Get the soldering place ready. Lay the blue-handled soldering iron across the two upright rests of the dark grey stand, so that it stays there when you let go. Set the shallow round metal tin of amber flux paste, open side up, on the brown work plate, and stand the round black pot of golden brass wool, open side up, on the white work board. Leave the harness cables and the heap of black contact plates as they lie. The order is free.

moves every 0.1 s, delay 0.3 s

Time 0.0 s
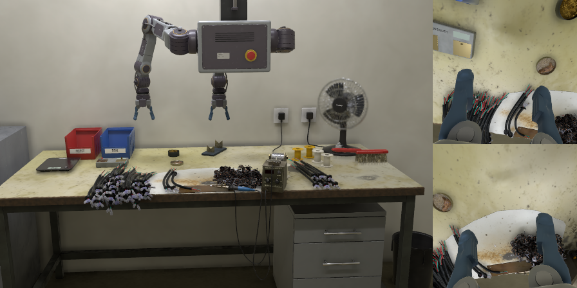C513 R503608837500600500600500505072e550526848 L410608843500600500600500506072e427494835

hold
B501501504
B502503513
B504505527
B506508541
B507511553
B509513563
B510515571
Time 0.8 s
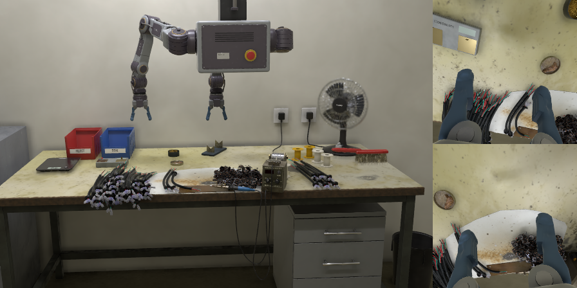C513 R497608837500600500599500512072e543526851 L404608836500600500599500513072e422494830

B511516576
B510516578
B510516578
B510516576
B510515571
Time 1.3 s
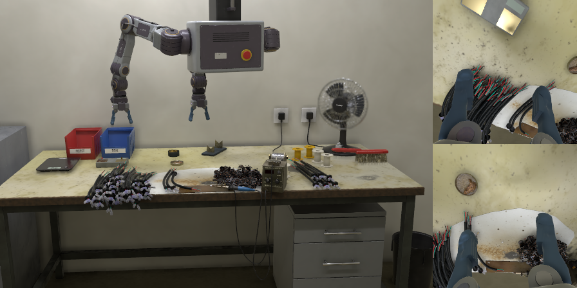C513 R473608834500600500593500537072e515526859 L384608810500600500593500537072e403494807

B509513563
B507510553
B506508541
B504506528
B502503514
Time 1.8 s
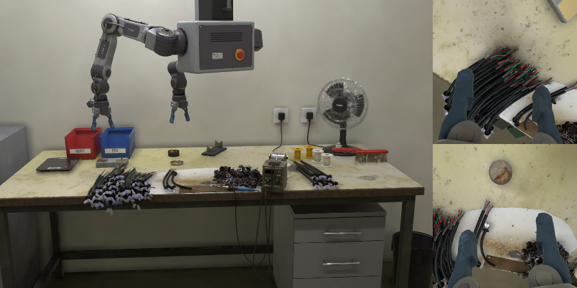C513 R453608825500600500581500558072e487526859 L372608780500600500581500558072e391494782

hold
hold
hold
hold
hold
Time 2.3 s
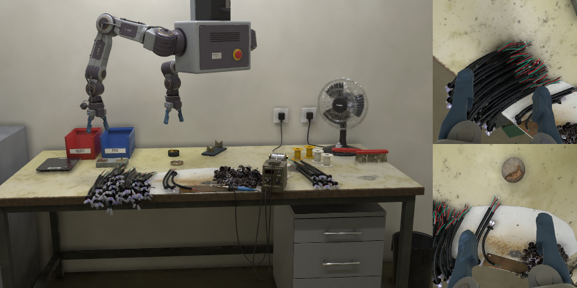C513 R449608823500600500578500562072e481526859 L371608773500600500578500563072e389494777

R499500505 L509500507500501500500
R499500512500499500500 L519501515500503500500
R498500522500498500500 L535501526500505500500
R497500530500497500500 L546502535500506500500
R495500536500496500500 L554502540500507500500
R495500541500495500500 L557502543500508500500
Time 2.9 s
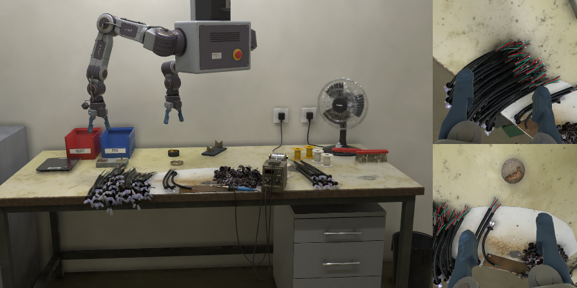C513 R449608825500600500578500563072e482525860 L374608776500600500579500561072e391493780

R495500543500495500500 L558502543500508500500
R495500544500495500500 L558502543500508499500
R494500544500495500500 L558502543500508499500
R494501544500495500500 L558502543500508499500
R494500544500495501500 L558502544500508500500
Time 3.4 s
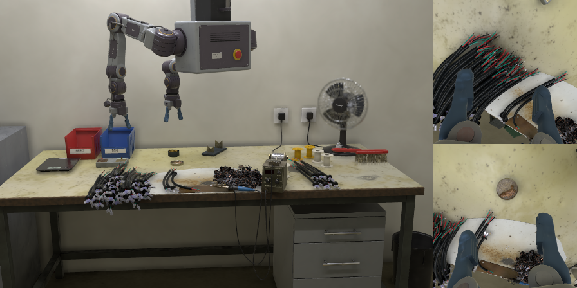C513 R447608840500600500574500567072e486522867 L396609793499600500585501553072e401492795

R495500544501496501500 L559501544500508500500
R495500543501496501500 L559502544500508500500
R494500542501496500500 L559502543500508500500e531508520
R494500539500496500500 L558502543500508500500e520513514
R495500535500496500500 L557501542500507499500e511519510
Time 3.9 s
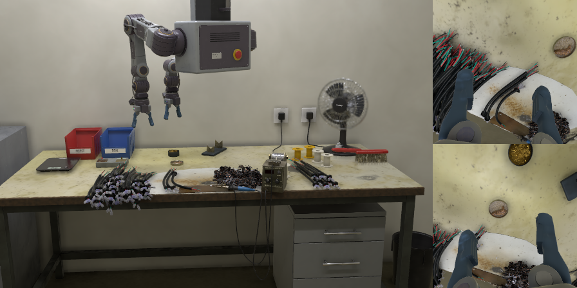C513 R444608858500600500569500572072e489520870 L419609811500600500590500543072e417493809

R496500529500496500500 L552501539500507499500e509521509
R497500524 L545501534500506499500e511522509
R498500518 L534501526501504500500e509518507
R498500513501499501500 L524500518501503500500e508513505
R499500508 L513500510e505509503
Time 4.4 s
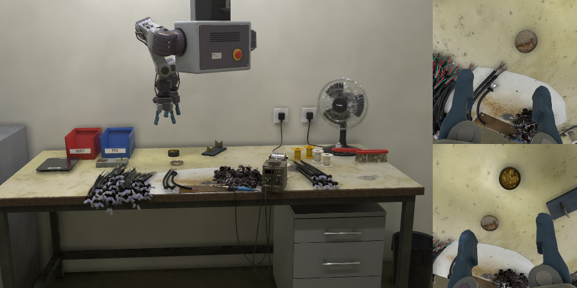C513 R442608873500600500565500576072e488519869 L442610829500600499594500533072e424501814

L506500504
R500500502500500500500
hold
hold
hold
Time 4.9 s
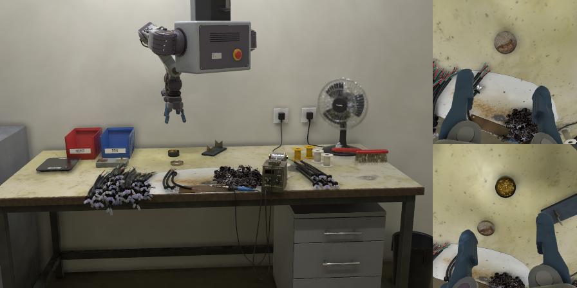C513 R442608877500600500564500577072e488520869 L450610835500600500596500530072e426504815

R500502499 L500501500
R500506499e500508500 L500505500e500506500
R500512500e500515500 L500512500e500512500
R500519500e500521500 L500520500e500520500
R500526500e499526499 L500526500e501526501
R500529500e499528498 L500529500e501529501
